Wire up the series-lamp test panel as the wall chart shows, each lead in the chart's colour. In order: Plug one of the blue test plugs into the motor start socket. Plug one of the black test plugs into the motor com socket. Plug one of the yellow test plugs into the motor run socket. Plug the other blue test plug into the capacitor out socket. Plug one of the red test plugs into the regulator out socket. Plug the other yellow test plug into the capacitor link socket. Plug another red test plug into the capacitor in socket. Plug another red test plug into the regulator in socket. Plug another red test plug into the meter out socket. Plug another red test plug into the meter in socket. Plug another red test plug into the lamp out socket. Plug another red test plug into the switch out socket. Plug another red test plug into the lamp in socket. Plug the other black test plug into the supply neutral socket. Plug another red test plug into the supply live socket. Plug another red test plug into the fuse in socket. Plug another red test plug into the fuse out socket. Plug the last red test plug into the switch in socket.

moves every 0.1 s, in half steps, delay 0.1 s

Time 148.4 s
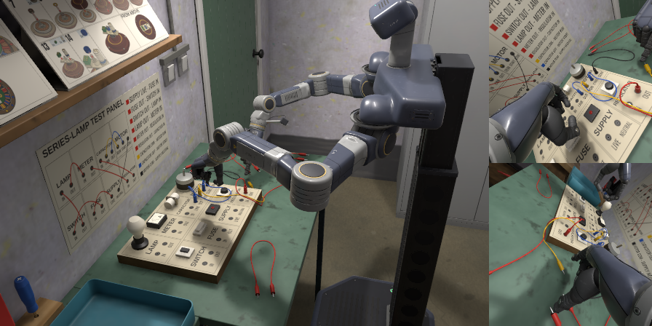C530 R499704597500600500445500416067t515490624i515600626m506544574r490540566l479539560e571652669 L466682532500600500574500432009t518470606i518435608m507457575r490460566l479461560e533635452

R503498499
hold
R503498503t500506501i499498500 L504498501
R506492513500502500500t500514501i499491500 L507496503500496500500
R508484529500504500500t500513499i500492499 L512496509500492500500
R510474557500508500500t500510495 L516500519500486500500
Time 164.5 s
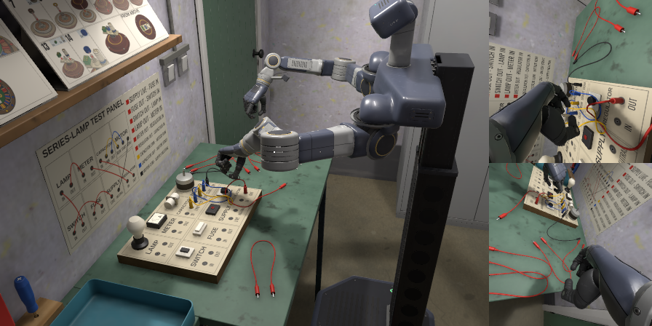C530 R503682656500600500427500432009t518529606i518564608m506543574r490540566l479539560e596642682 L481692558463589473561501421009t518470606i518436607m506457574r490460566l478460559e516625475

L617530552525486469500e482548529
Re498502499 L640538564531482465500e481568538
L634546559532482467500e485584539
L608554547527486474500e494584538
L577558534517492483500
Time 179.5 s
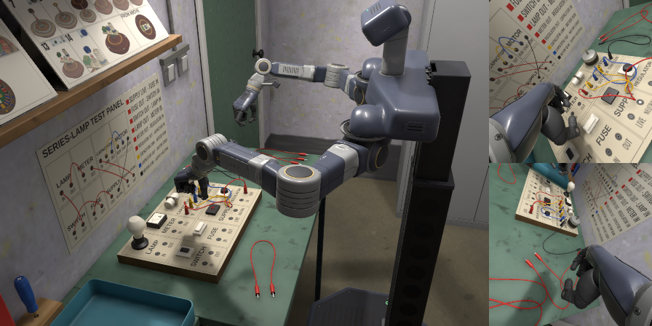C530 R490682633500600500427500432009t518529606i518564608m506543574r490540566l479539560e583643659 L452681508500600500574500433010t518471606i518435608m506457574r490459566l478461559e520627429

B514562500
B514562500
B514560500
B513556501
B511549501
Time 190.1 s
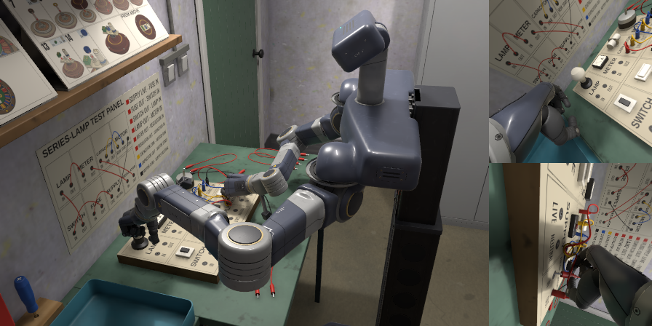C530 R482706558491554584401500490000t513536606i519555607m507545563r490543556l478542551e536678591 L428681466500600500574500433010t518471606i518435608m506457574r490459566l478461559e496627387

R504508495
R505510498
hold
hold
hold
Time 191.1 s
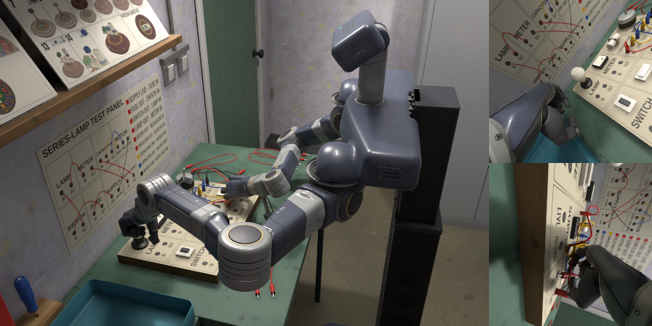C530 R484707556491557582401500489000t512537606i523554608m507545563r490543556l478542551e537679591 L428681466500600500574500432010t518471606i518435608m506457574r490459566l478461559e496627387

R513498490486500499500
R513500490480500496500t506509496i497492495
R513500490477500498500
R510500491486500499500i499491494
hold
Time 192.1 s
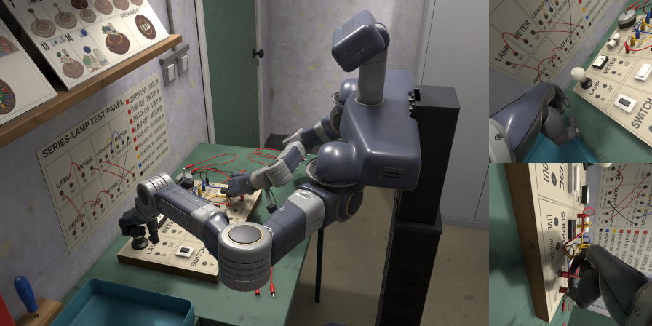C530 R486707554493569572401500490000t513536606i518557608m507544566r490542558l478540552e541681593 L428681466500600500574500433010t518471606i518435608m506457574r490459566l478461559e496627387

Rt505493501i499508500m500500508r500498507l501499507
R503498497t505493500i499507500m500500505
R504488489i500505500
R506476479t505497500i500503500r500500502
R508464473498498499500t505498500r500500501e469492481
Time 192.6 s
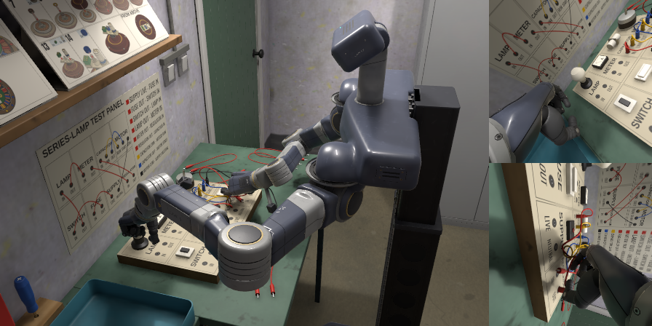C530 R486705552493569572401500490012t516528607i518567608m507544574r490540565l479539559e539681591 L428681466500600500574500433010t518471606i518435608m506457574r490459566l478461559e496627387

R506456468498496499500t503502499i500498499e480512469
R503452469497496501500t499507497i501493497m500500498r500501498l500500498e519572430
R506460490496490500500t499512496i502489496m500500497r500500497e553584437
R506470517491480496500t499501500i500499500m500500501r500500501l500500501e559542491
R501482535490476498500t499495503i499505503r500500502e563512531
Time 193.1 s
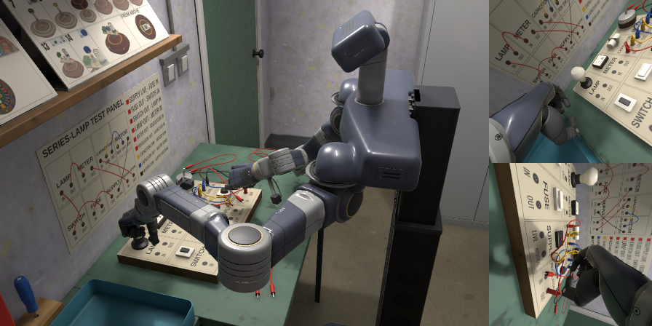C530 R487694548487573567402501480000t518536604i519559605m507544572r490540564l478539558e545693581 L428681465500600500574500433010t518471606i518435608m506457574r490459566l478461559e496627387

R499502540490478498500t499493503
R501514530494486500500
R503516514496494500500t500499500
R501512503
hold
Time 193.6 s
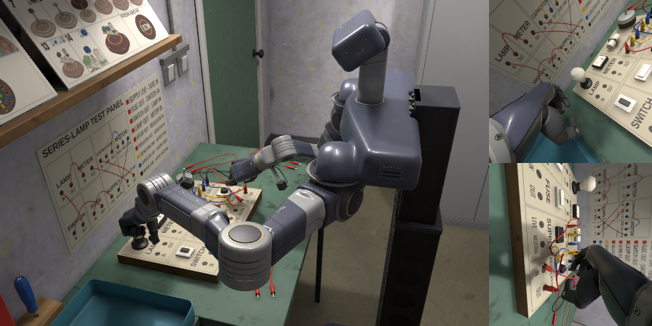C530 R486697554480577561405500469010t517529607i518565608m507544574r490540566l478539560e558695587 L428681466500600500574500432010t518471606i518435608m506457574r490459566l478461559e496627387

R502500501
hold
hold
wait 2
R503500503
hold
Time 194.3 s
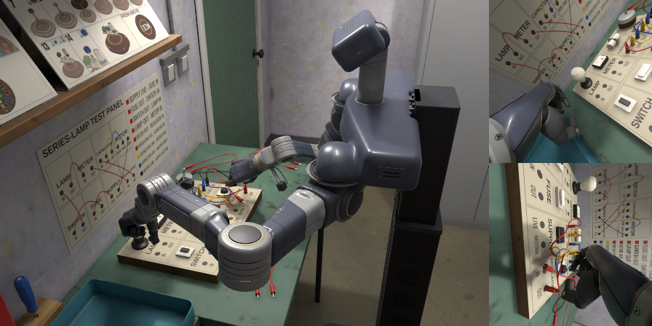C530 R486697554480577561405500470010t517529607i518565608m507544574r490540566l478539560e559695587 L428681466500600500574500433010t518471606i518435608m506457574r490459566l478461559e496627387

hold
R503502499
R503510499
R503520499
R503522499
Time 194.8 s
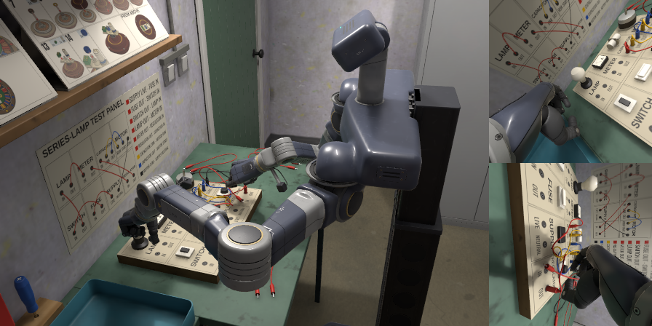C530 R487699554480577561405500470010t517529607i518565608m507544574r490540566l478539560e561695587 L428681466500600500574500432010t518471606i518435608m506457574r490459566l478461559e496627387

R503522499
R502518501
R502512501
hold
R502502501
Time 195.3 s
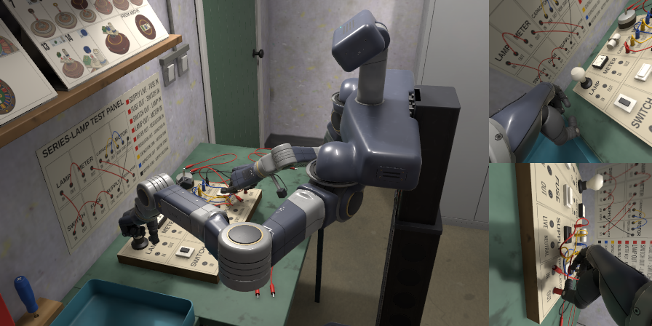C530 R487703554481577561405500470010t517529607i518565608m507544574r490540566l478539560e564696586 L428681466500600500574500433010t518471606i518435608m506457574r490459566l478461559e496627387

hold
hold
Rt500504500i500496500
Rt500505500i500495500
Ri500495500
Ri501495500
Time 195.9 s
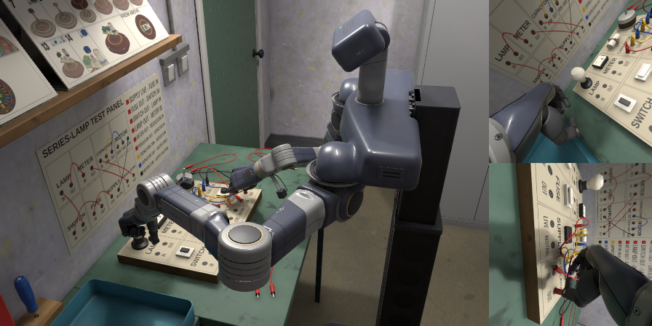C530 R486704554480577561405500470003t517534607i518561608m507544574r490540566l478539560e564696586 L428681466500600500574500433010t518471606i518435608m506457574r490459566l478461559e496627387

Rt500501500i501495500
Rt500501500i501495500
Rt500502500i500495500
Rt500503500i500495500
Rt500503500i500495499
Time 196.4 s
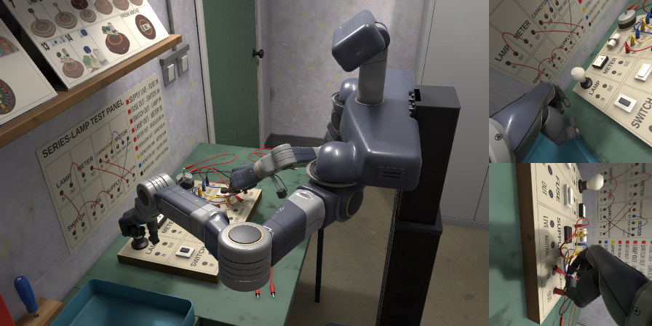C530 R486704554480577561405500470000t517536607i519553609m507544574r490540566l478539560e564696586 L428681466500600500574500432010t518471606i518435608m506457574r490459566l478461559e496627387

Rt500503499i501495498
Rt500504499i501496498
Rt500505500
hold
Rt500505500
Rt500506499
hold
Rt501504498i500499499
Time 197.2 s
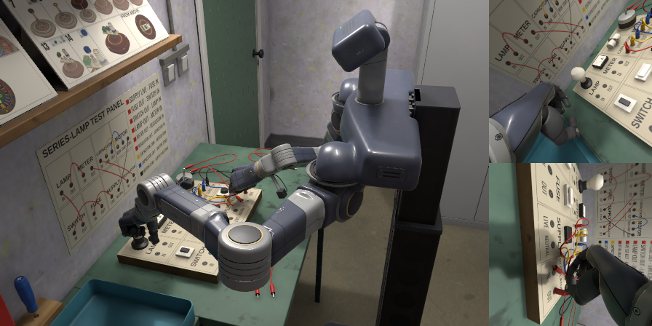C530 R486704554480577561405500470000t517541608i519552609m507544574r490540566l478539560e564696587 L428681466500600500574500433010t518471606i518435608m506457574r490459566l478461559e496627387

Rt502507495i501494496m500500499r500500499l501500499
Rt503514490i503487491m500500497r500500497l501500497
Rt504520485i504481485
Rt505521484i505480484m500500497r500500497l500500497
Rm500500497r500500497l500500498
R502504501m500500497r500500497l501500498
R502510501m500500497r500500497l501501498
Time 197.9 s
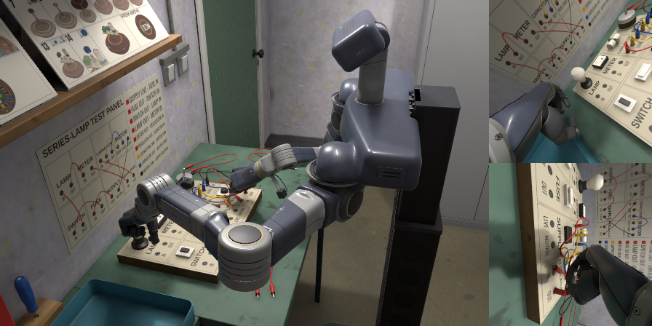C530 R486704554480577561405500469000t517542607i519551608m507544570r490540561l479539556e564696587 L428681466500600500574500433010t518471606i518435608m506457574r490459566l478461559e496627387

R502512501m500500497r500501497l500501498
R504512501m500500497l500500498
R500514500m500500497r500501498l500500498
R498514499m500500497r500501498l500501498
R501512496m500501498
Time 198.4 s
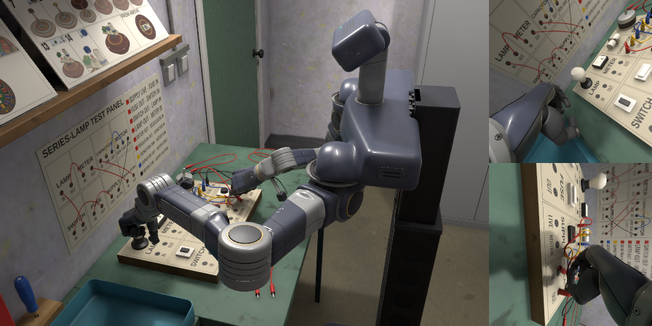C530 R486707554480577561405500470000t517542607i519551608m507544565r490541558l479540552e566696587 L428681466500600500574500432010t518471606i518435608m506457574r490459566l478461559e496627387

R504510495m500501498r500501499
R505512498l500501499
R508514501r499501499
R509518506
R506520507
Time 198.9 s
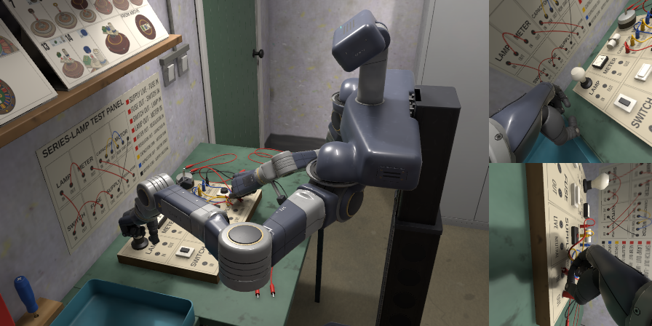C530 R487709553479576561405499470000t517542607i519551608m507545562r490543556l478542551e568696587 L428681465500600500574500433010t518471606i518435608m506457574r490459566l478461559e496627387

R502522505
R500524506
R497524507
R495526507t504521485
R496524505
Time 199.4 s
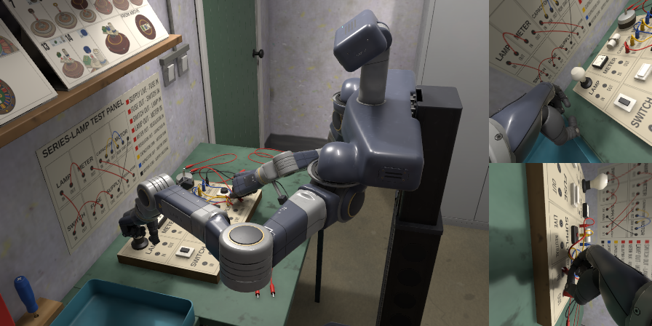C530 R487709553479577561405498469000t517542606i519551607m507545562r490543556l478542551e568696587 L428681465500600500574500433010t518471606i518435608m506457574r490459566l478461559e496627387

R499524502
R501524503
hold
hold
R503518503502500494500
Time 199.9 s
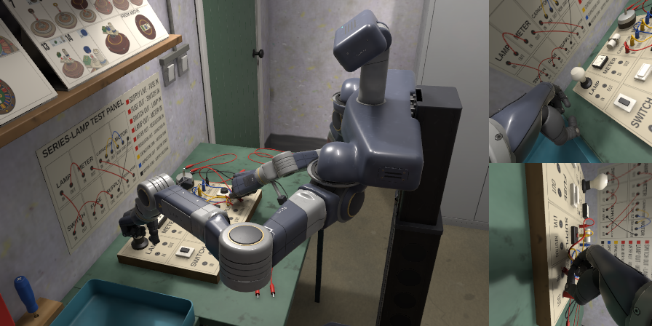C530 R486709553479577561405498469000t517542606i519551607m507545562r490543556l478542551e568696587 L428681465500600500574500432010t518471606i518435608m506457574r490459566l478461559e496627387

R503510503t503515495i502487495m500500502r500500501l500499501
R501500503t501492512i498511513m500497504r500499504l501498504
R501488503t495469517i495537518m499499509r500498508l501499505
R500478504t498460513i496545514m499501508r500499505l501498507
R501474503t500466506i498543504m500500506
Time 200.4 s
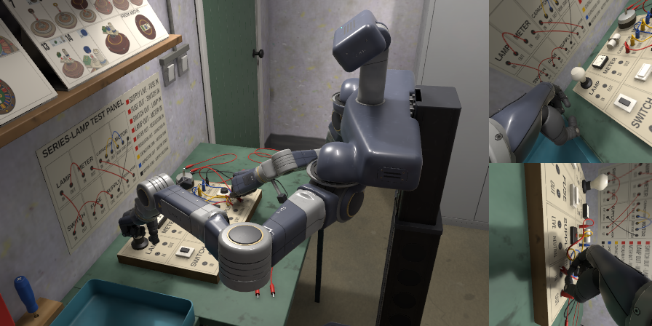C530 R487707553480577561405500469018t515523622i516571624m506543569r490541562l479540555e565696586 L428681465500600500574500433010t518471606i518435608m506457574r490459566l478461559e496627387

R503470497t501483501i500527497m500500504r500500502
R506472491i500504499
R506478490t499499500i500494501r500500502
R506482490i500491502r500500502
R506484490
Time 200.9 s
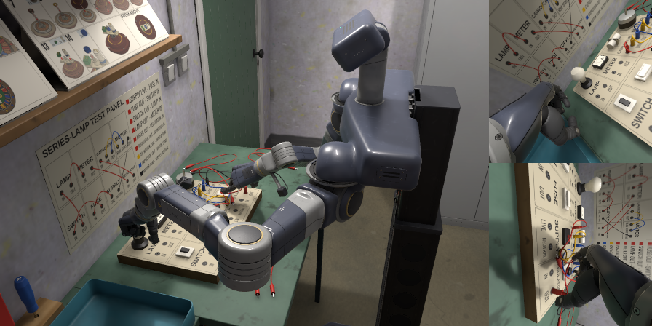C530 R487700552481577561405500469057t515499624i515597625m506544574r490541565l479539559e560696585 L428681466500600500574500433010t518471606i518435608m506457574r490459566l478461559e496627387

R506486490
R506486490
R506486490
R506490491
R502494494
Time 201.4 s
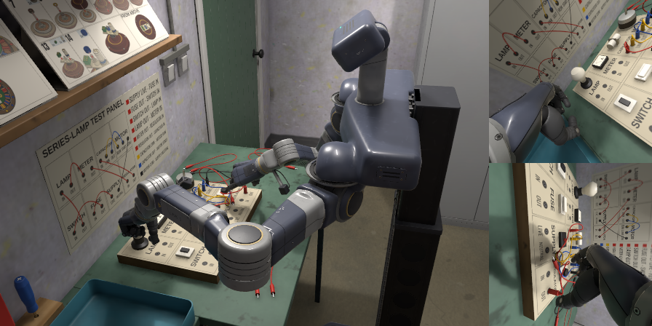C530 R488697549480577561405500469055t514499624i515594626m506544575r490541566l479539559e555696583 L428681466500600500574500433010t518471606i518435608m506457574r490459566l478461559e496627387

R503496499
hold
hold
R502500501
R502498501t501504500i500497500
R503486499t501508497i500490492
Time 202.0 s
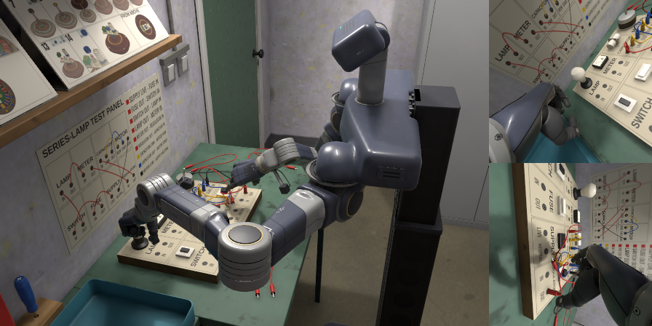C530 R488696548481576561405500469054t515500624i515594626m506544575r490541566l479539559e554696583 L428681466500600500574500433010t518471606i518435608m506457574r490459566l478461559e496627387

R505468498t501511490i500490489
R503448499t501512483i501489483
R499434504498502499500t500509486i501490489
R497442507493504497500t500511492i501490494e440464505
R499458508486504497500t501510497i502490499e451434543
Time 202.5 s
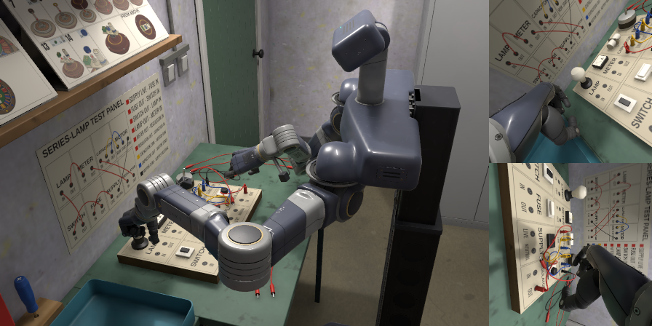C530 R488683548482578560404500471026t516518607i516574608m506544575r490541566l479539559e541690582 L428681466500600500574500433010t518471606i518435608m506457574r490459566l478461559e496627387

R502470507489506500500t502511499i501495500e455386588
R513484516496514499500i501495500e463358595
R520496525497520497500t499498500i500498499e483390564
R518502524494522498500t499502498i501490496m500500497r500500498l500500499e498424542
R503512519478516496500t500500499i500498500m500500499r500499500l500500501e529454541
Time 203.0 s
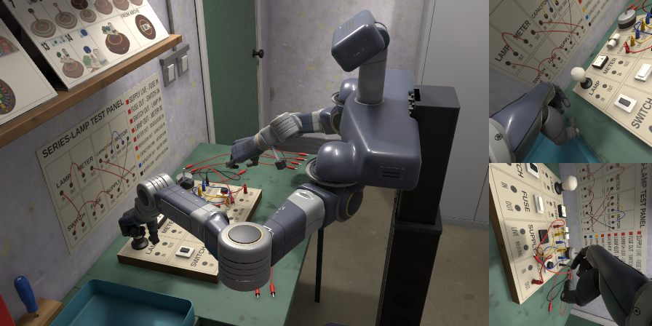C530 R491679553491582556401500483013t517526606i518565606m506544574r490541565l479539559e534662600 L428681466500600500574500432010t518471606i518435608m506457574r490459566l478461559e496627387

R487520516462508494500t501503500m500500501l500500501e563502537
R475528509454500493500t500503499i500498500m500500501l501500500e578542526
R466536504454494493500t501510497i502490496m500500497r500500497l501500497e575556512
R465550501457490494500t500500501i500501501m500500501r500501500l501500500e573572494
R470566501465490497500i499505502m500500502l500500501e570580480
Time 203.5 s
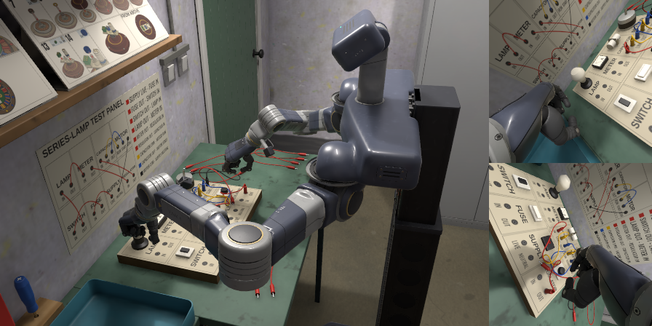C530 R484689553498598521401502483002t518534604i519558605m506543572r490540564l479539558e552671606 L428681466500600500574500432010t518471606i518435608m506457574r490459566l478461559e496627387

R481574503481494499500m500500502r500500502
R492572503
R499556502
R502536501499500502500
R503516499
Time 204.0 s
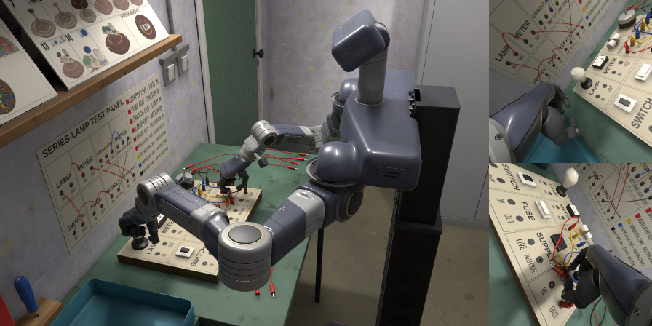C530 R481706554498599512402501480010t517529607i518565608m506543574r490540566l479539560e563682601 L428681466500600500574500433010t518471606i518435608m506457574r490459566l478461559e496627387

hold
hold
R497502492500504500500t500504500i500496500
R491504486500508500500t500505500i500495500
R494508489500506500500i500495500
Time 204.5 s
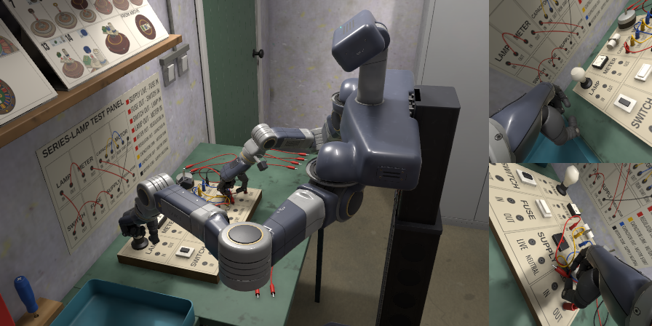C530 R480707552498599512401500483005t517532607i518562608m506543574r490540566l479539560e561683600 L428681466500600500574500433010t518471606i518435608m506457574r490459566l478461559e496627387

R499512497i500495500
R502514501t500501500
R503512503t500502500i500497500
R502510505t500503500
R500510504t500500499
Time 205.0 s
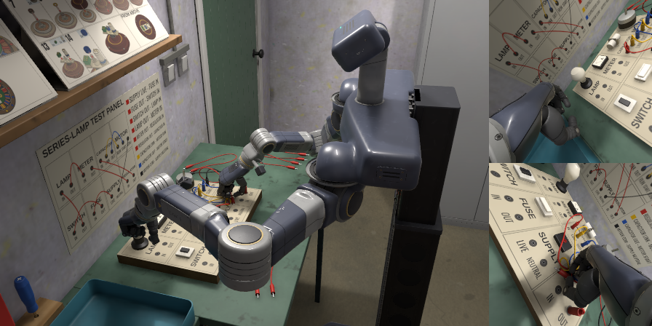C530 R479710552498599512401500484000t517536607i518557608m506543574r490540566l479539560e562685599 L428681466500600500574500432010t518471606i518435608m506457574r490459566l478461559e496627387

R502508501t501506496i502492496m500500499r500500499l500500499
R502508501t502513492i503486491m500500497r500500497l501500497
Rt502514492i503486491m500500497
R504504501t501508496i501492496m500500497r500500497l501501497
Rt500504499i500496499m500500497r500500497l501501497
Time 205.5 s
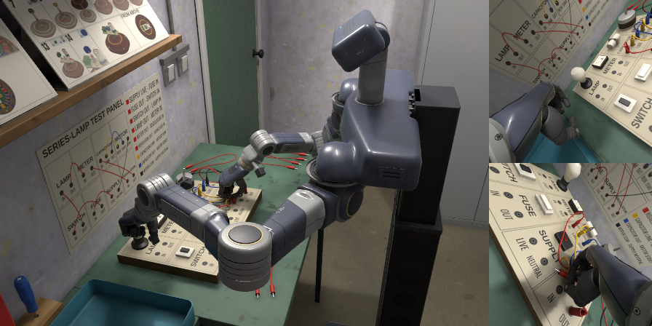C530 R479711552498599512401500484000t518540604i520551605m506543571r490540563l479539557e563686598 L428681466500600500574500433010t518471606i518435608m506457574r490459566l478461559e496627387

Rt500499501i500500501m500500497r500500497
R502504501t500498502i500501502m500500497r500500497l500500498
Rt500497502i499502502m500501498r500501499l499501499
Rm500500501r500501501l500500501
Rm500500503r500501503l500500503
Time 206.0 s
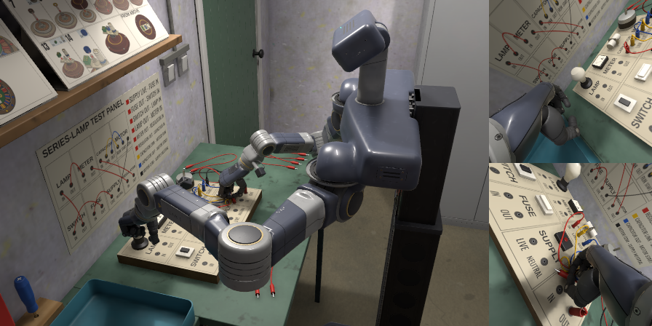C530 R479711552498599512401500484000t518540604i519553607m506544567r490541560l478540554e563686598 L428681466500600500574500433010t518471606i518435608m506457574r490459566l478461559e496627387

Ri500501501m500500504r500500504l501499503
R502500501500500500500m500500504l500499503
hold
Rr500500501
hold
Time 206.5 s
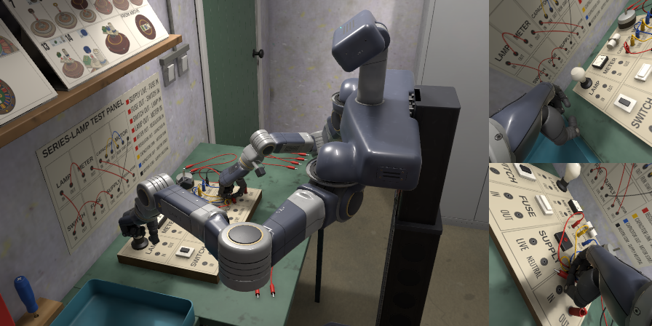C530 R479711552498599512401500484000t518539604i519553607m507543572r490540564l478539558e563686598 L428681466500600500574500432010t518471606i518435608m506457574r490459566l478461559e496627387

hold
R502500501
hold
R502500501
hold
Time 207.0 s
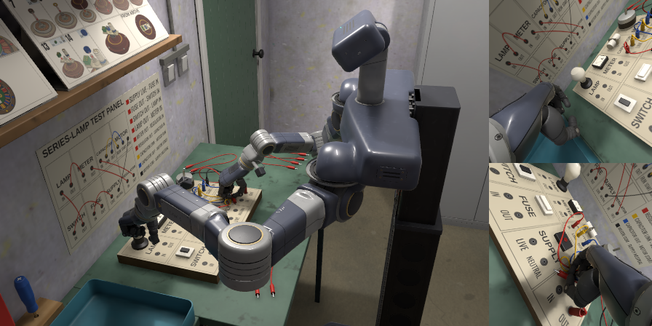C530 R479711552498599512401500484000t518539605i519553607m507543572r490540564l478539558e563685598 L428681466500600500574500432010t518471606i518435608m506457574r490459566l478461559e496627387

Rm500500501
Ri500502501r500500501l501500501
Rt500498502i499504501m500500501
Ri499504500m500500501r500500501
Rt500497501i499504500l500500501
Rt499497501
